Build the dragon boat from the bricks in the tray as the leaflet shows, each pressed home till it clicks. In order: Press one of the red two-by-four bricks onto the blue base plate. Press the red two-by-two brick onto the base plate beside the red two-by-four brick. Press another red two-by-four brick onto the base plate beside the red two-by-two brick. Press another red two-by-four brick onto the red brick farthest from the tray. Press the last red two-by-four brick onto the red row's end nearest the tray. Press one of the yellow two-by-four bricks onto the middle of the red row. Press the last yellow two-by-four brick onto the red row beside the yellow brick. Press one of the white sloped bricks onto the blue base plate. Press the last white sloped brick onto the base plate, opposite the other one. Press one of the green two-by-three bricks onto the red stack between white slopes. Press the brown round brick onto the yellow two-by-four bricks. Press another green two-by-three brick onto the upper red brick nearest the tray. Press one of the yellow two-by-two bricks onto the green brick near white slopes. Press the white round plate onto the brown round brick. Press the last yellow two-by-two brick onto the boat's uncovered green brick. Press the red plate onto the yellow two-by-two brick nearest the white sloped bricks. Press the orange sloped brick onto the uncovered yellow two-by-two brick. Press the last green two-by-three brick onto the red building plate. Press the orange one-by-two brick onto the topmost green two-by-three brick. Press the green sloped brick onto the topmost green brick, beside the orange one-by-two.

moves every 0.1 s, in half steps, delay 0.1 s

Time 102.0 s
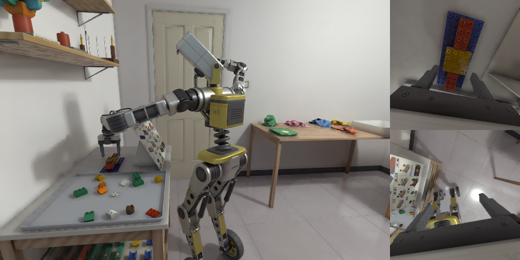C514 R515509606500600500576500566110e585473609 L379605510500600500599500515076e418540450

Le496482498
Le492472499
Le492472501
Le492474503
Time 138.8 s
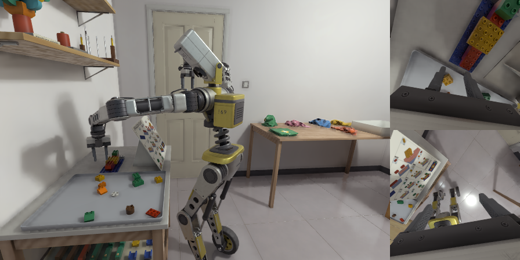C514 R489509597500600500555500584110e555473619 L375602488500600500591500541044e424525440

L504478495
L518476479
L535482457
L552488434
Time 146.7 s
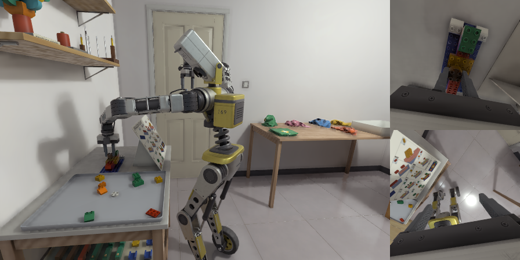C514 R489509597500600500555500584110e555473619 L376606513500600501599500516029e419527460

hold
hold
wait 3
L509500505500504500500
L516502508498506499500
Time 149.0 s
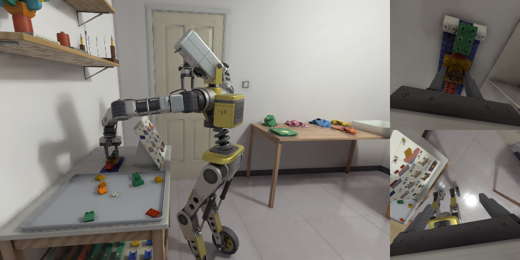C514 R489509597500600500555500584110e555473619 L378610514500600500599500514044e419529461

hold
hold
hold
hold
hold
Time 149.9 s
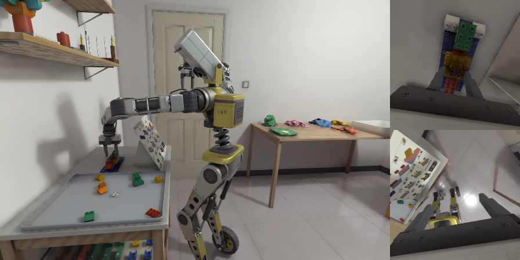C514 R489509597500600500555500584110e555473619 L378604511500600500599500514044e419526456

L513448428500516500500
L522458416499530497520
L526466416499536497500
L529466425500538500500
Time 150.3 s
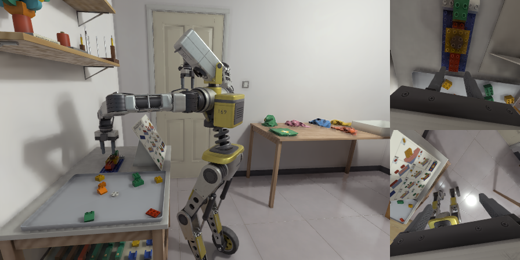C514 R489509597500600500555500584110e555473620 L382594494500600500600500495064e424520439

L535464434500538500500
L536460441500536500500
L537456445499536497500
L538454448499538497500
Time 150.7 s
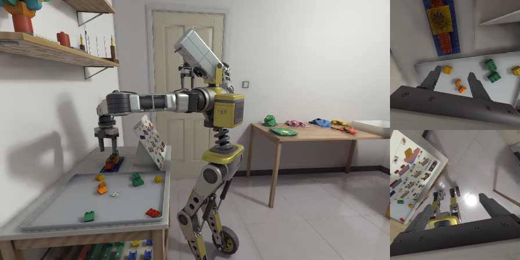C514 R489509597500600500555500584110e555473620 L390586481500600500595500468064e432518424

L543456452500538500500
L548464456500538500500
L553474464499538497500
L559490472499536497500
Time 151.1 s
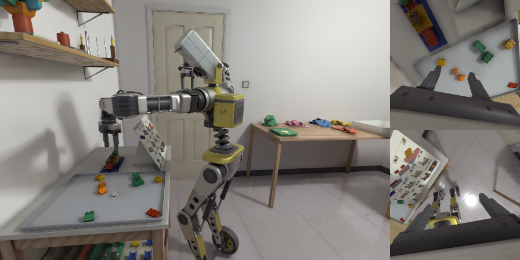C514 R489509597500600500555500584110e555473620 L400578471500600500581500442064e442518413

L566512488500536500500
L570536502500534500500
L567562514499530497500
L559580519501526498500
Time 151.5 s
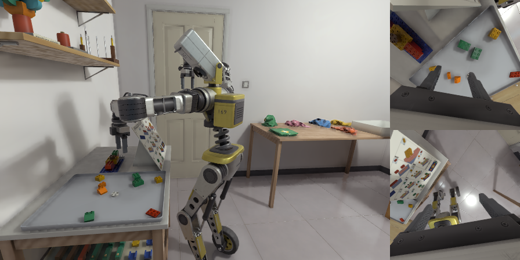C514 R489509597500600500555500584110e555473620 L415585471500600499564500423064e448520408

L547592517500520500500
L534596512500512500500
L519586507500506500500
L508570503
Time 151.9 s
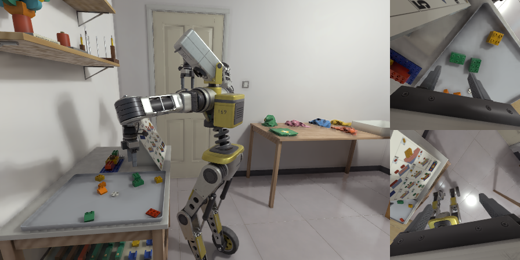C514 R489509597500600500555500584110e555473620 L422604474500600499556499417064e444522411

L504546501
L502524501
L500510500
hold
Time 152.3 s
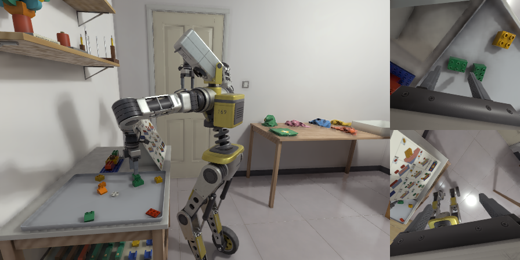C514 R489509597500600500555500584110e555473620 L423611474500600499556499417064e442523413

hold
hold
L503504499500502500492
L504510499
L505516498
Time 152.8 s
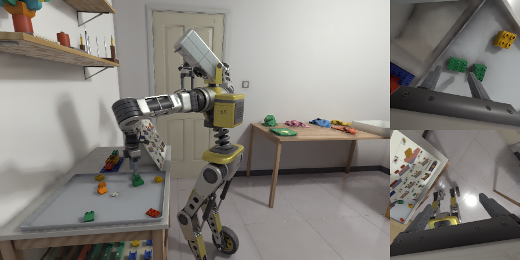C514 R489509597500600500555500584110e555473620 L423612474500600499555500416056e442523413

L505520498e492498504
L504526499e488498510
L499528502
L500524500
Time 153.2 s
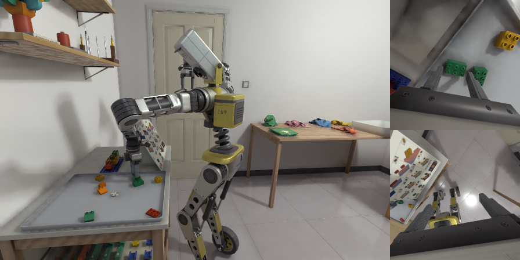C514 R489509597500600500555500584110e555473619 L424617474500600499555500416056e439523415

L500516500
hold
hold
L500500500500500500460
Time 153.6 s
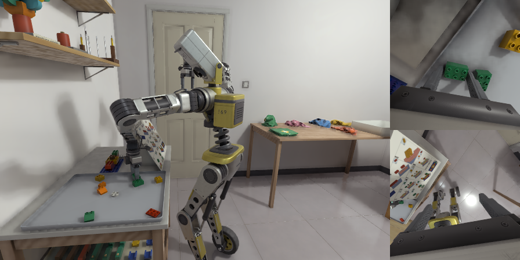C514 R489509597500600500555500584110e555473619 L424620474500600499555499416056e439524416

L500500500500500500460
L500500500500500500460
L500500500500500500490
L500500500500500500490
L500500500500500500490
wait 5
L496488494
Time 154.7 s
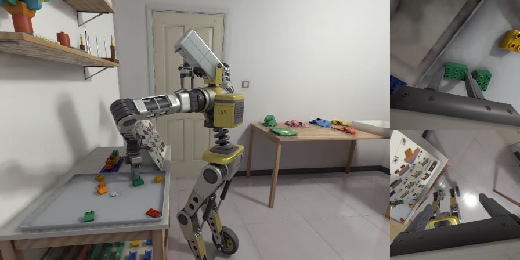C514 R489509597500600500555500584110e555473619 L424620474500600499555500416046e439524416

L490472486
L476450472501494498500
L463436457500486500500
L455432448500466500500
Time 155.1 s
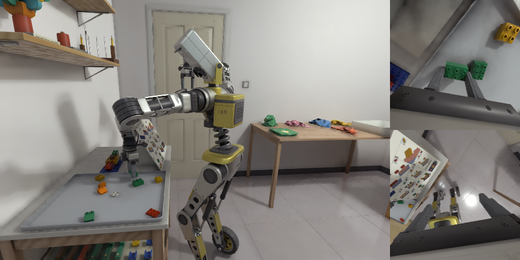C514 R489509597500600500555500584110e555473619 L419610468500600500559500419046e446522409

L453436449500444500500
L449444460500432500500
L447454476500430500500
L446466495500430500500
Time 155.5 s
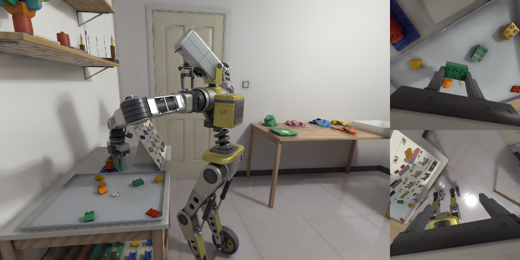C514 R489509597500600500555500584110e555473619 L408598459500600500589500455046e451521405

L449478511498432499500
L454490522498432499500
L460498528500430500500
L465502532499430502500
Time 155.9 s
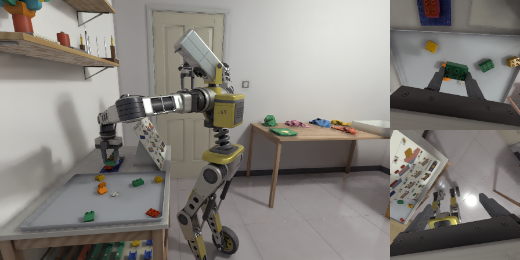C514 R489509597500600500555500584110e555473619 L398595463501600500600499505046e444520411

L468504535499430502500
L469506538500430500500e464494534
L469506538500430500500e463494538
L471506538499432502500e466494535
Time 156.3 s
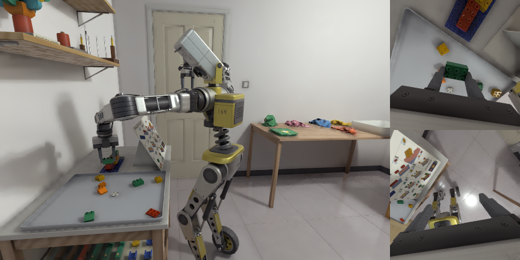C514 R489509597500600500555500584110e555473620 L391596471501600500584499554046e436520419

L474506542500432500500
L475506544500430500500
L478508548500430500500
L483510551499430502500
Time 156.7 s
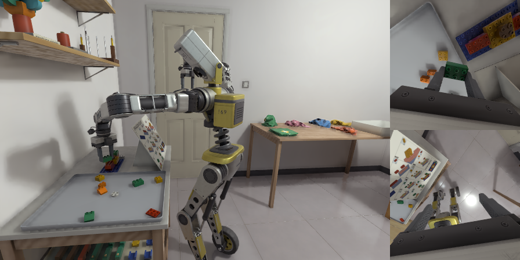C514 R489509597500600500555500584110e555473619 L386597480501600500546499589046e429520427

L484512556499430502500
L483518558500434500500
L486526557500442500500e473506556
L488532545500456500500
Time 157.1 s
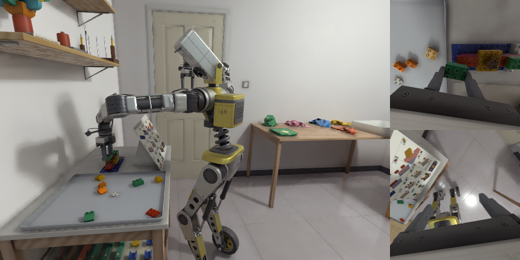C514 R489509597500600500555500584110e555473619 L383601493501600500499500600046e424521439

L492534529502472501500
L497526514502486501500
L499514504
L499504502
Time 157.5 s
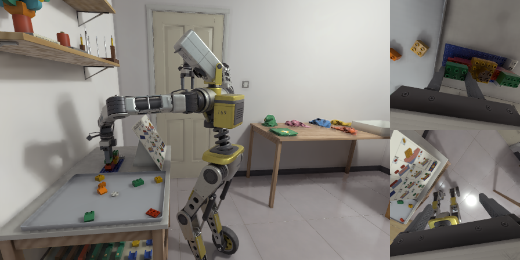C514 R489509597500600500555500584110e555474619 L382607497500600501486499599046e422524444

hold
hold
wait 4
L501504498
L501508498
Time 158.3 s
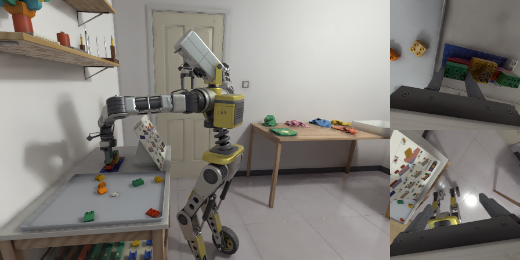C514 R489509597500600500555500584110e555474619 L382607497500600501486499599046e422524444

L501510498
L500512500
L500518500498500499500
L503524499
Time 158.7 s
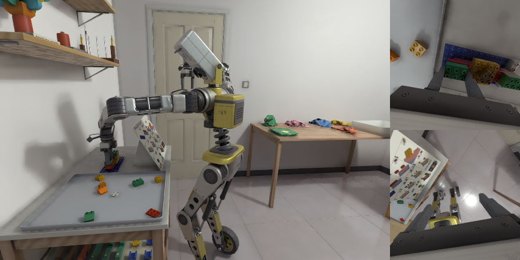C514 R489509597500600500555500584110e555474619 L382609497500600500486500599046e422525444

L503534497498500499500
L506542494497500497500
L506544494
hold
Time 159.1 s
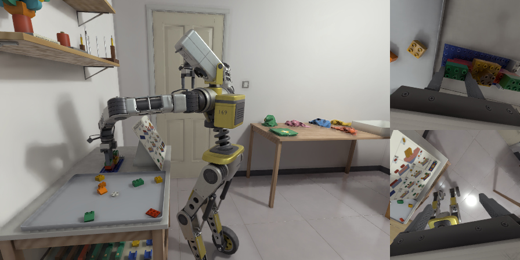C514 R490509597499600500555500584110e555473619 L382610497500600500486500599046e422525445

hold
hold
L503524497499500497500
L501506498500500500514
L500502500
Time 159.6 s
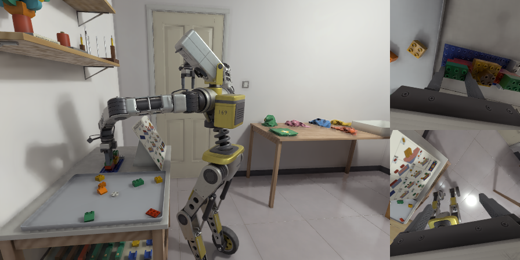C514 R489509597500600500555500584110e555474619 L382610497500600500486500599046e422525444

L500500500
hold
hold
hold
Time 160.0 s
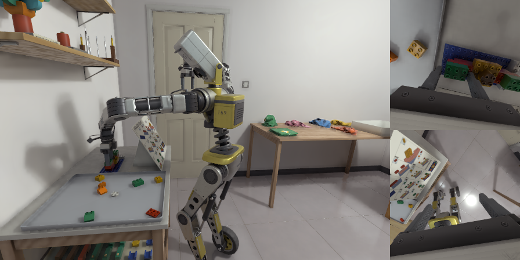C514 R489509597500600500555500584110e555474619 L382610497500600500486500599060e422525444

hold
L500488500
L499474497500502500500
L498466489500506500500
L499466478500514500500
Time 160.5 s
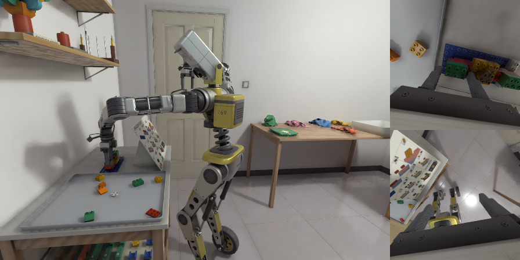C514 R489509597500600500555500584110e555474619 L382606496500600500487500599060e422523442

L497472463500522500500
L494480451500530500488
L493492442500534500500
L494500440500534500500
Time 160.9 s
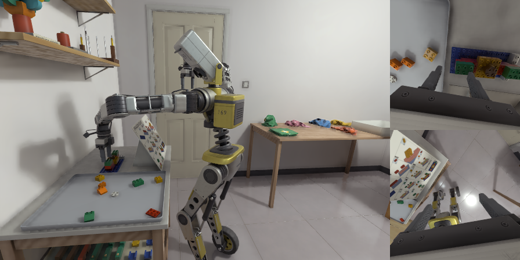C514 R489509597500600500555500584110e555474619 L381601487500600500505500600048e426522434

L494506440500534500500
L493512444500534500500e517496472
L494522451500530500500
L495532462500524500500
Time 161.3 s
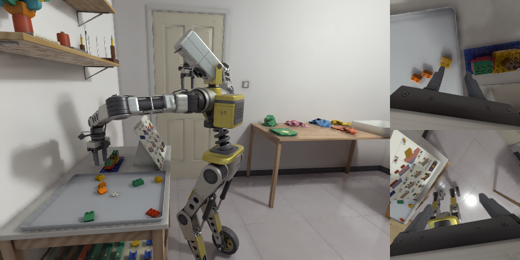C514 R489509597500600500555500584110e555473619 L379602475500600501530500595048e429521428

L497540473498514499500
L498536489500508500500
L499526497
L501512498
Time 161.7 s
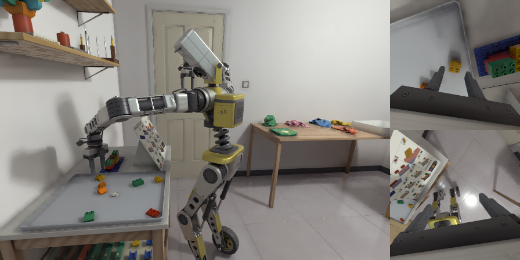C514 R489509597500600500555500584110e555473620 L379610470500600500540500592048e429524429

L500504500
hold
hold
hold
L500514500500498500500
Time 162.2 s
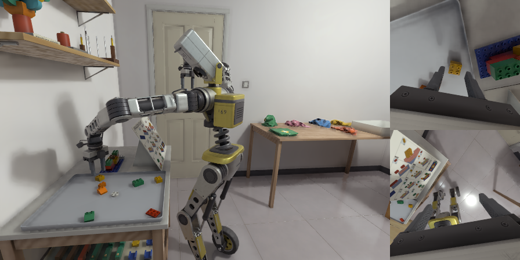C514 R489509597500600500555500584110e555473620 L379611470500600500540500592048e429524429

L502528501
L503534499500498500500
L502532501500498500500
L500524500
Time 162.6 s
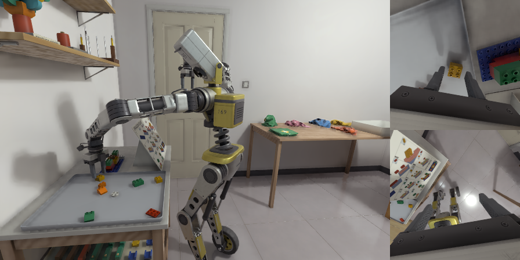C514 R489509597500600500555500584110e555473620 L379617470500600500538500592048e428527431

L500514500
L500508500
hold
L500500500
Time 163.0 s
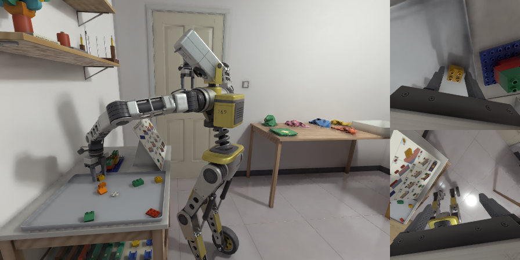C514 R489509597500600500555500584110e555473619 L379620470500600500538500593048e427527432

L500498500499500502460
L500498500499500502460
L500500500500500500463
hold
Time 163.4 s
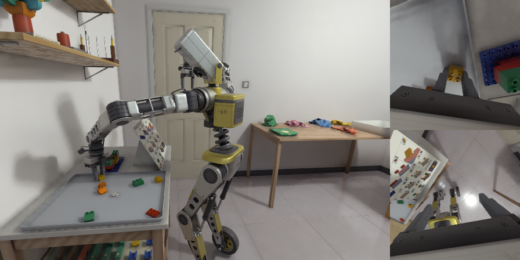C514 R489509597500600500555500584110e555473620 L379620470500600500538500592030e428527431

hold
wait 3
L500486500
L499470502
L491450512500504500500
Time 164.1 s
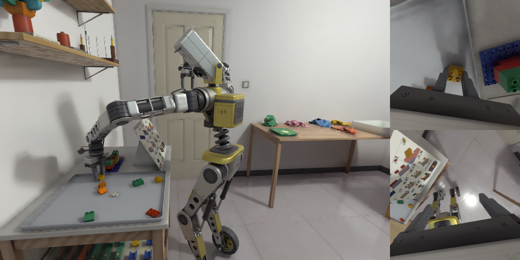C514 R489509597500600500555500584110e555473620 L379618470500600500538500592030e428526430

L485436524500512500500
L477436545500524500500
L474446561500532500500
L477460570500534500500
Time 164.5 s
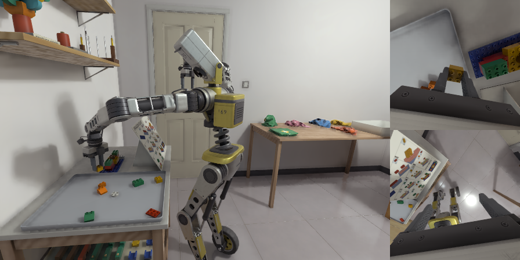C514 R489509597500600500555500584110e555473620 L375605477500600500549500587030e426523435

L484472573500536500500e472488558
L490480573500538500500
L497484573500536500500
L502490575500536500500
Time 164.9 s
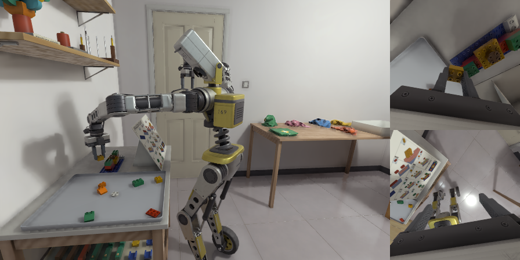C514 R489509597500600500555500584110e555473619 L372599495500600500573500568030e421521446

L506494577500538500500
L509498576500536500500
L509498574500536500500
L509500574502536501500
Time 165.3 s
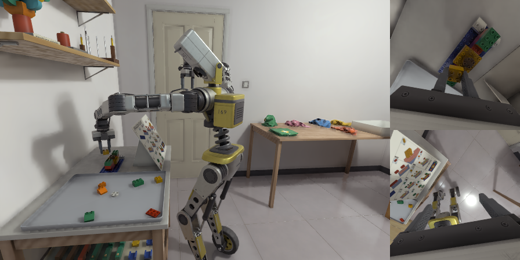C514 R489509597500600500555500584110e555473619 L374598510500600500588500548030e418522459

L509502574502536501500
L504506570500534500500
L503508563500530500500
L501514545500522500500
